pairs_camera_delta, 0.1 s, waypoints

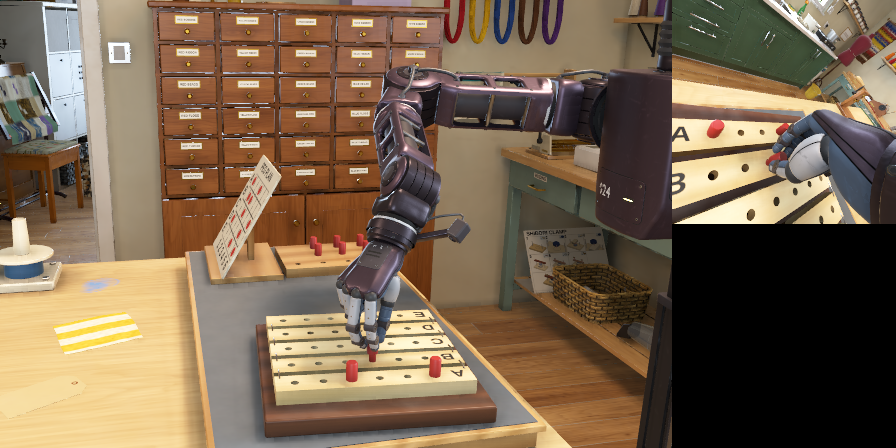R 48 142 885, -1 96 27, -59 21 -78, 9, tips 13 29 105, 20 49 105, 4 52 105, -8 36 47, -18 35 43. Base. Camera 480, 2 -96 -27

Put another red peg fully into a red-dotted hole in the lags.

position x=-1 y=-14 z=-6 rotation rx=-0.2 ry=+0.0 rz=+0.2 grip=+5 thumb thumb_x=+0 thumb_y=-3 thumb_z=+0 index index_x=+0 index_y=+3 index_z=+0 middle middle_x=+0 middle_y=+3 middle_z=+0 ring ring_x=+0 ring_y=-1 ring_z=+1 little little_x=+0 little_y=-1 little_z=+1 | base forward=+0 left=+0 turn_left=+0.0
